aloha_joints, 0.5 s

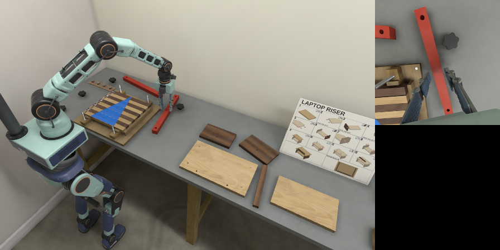R joints 35 49 12 81 -12 52 -30, 548 -271 62, -1 0 -100, 18 -98 0, 44. Torso joints 401. Base. Camera -403 -927 991, 64 34 -68, 48 -87 2
[0.614, 0.861, 0.212, 1.407, -0.212, 0.900, -0.524, 0.32, 0.401, 0.000, 0.000, 0.000]

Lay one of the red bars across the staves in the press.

[0.606, 0.908, 0.199, 1.412, -0.218, 0.847, -0.511, 0.32, 0.401, 0.000, 0.000, 0.000]
